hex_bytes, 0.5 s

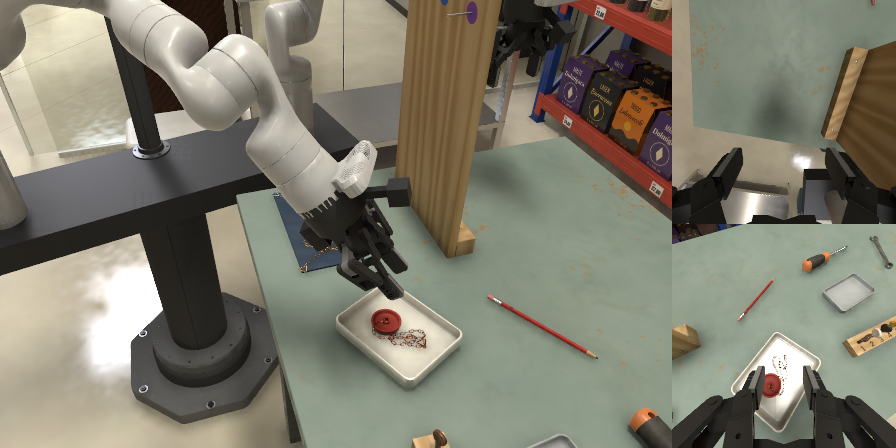R 69 491 501, 61 78 -13, -21 0 -98, 43. L 308 397 895, 0 100 0, -88 0 -47, 85. Camera 632, 0 63 77, 100 0 0

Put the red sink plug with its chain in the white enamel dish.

85F7FE70C800800800805800801800800800800000
